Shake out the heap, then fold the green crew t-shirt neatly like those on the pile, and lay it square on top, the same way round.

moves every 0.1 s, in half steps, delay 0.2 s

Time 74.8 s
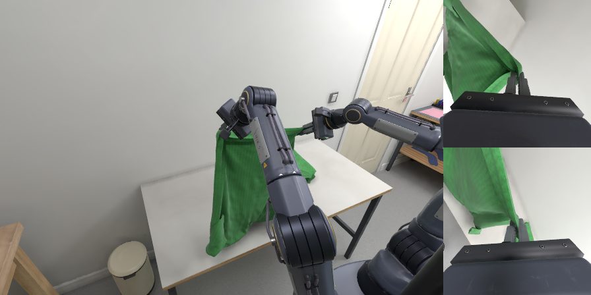C533 R574611451449564558498432573005e662585365 L498592417463568563434433534005e534588312

R493396507515510495500 L492452502511498505500
R490398505506510506500 L494452501511498505500
R489408503499510513500 L496456502510498504500
R492430502495508511500 L498466503508500503500
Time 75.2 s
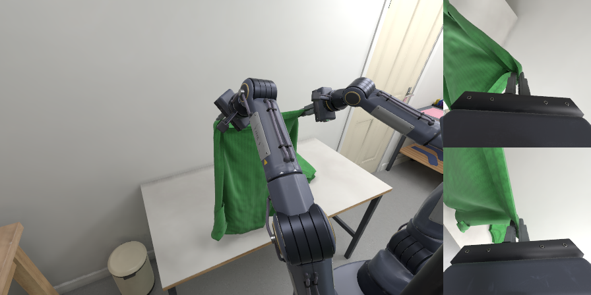C533 R573591453459559569493422562005e652584363 L495583418460562567436429528005e535588314

R496454500496504510500 L499478502505500503500
hold
R502494497 L504494498
hold
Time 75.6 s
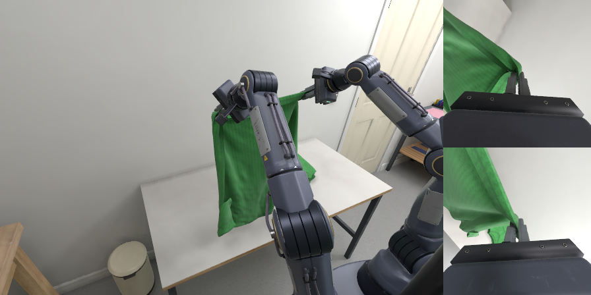C533 R571576454458558570502423564005e642585366 L494576418459558570437426524005e535588316

hold
hold
hold
hold
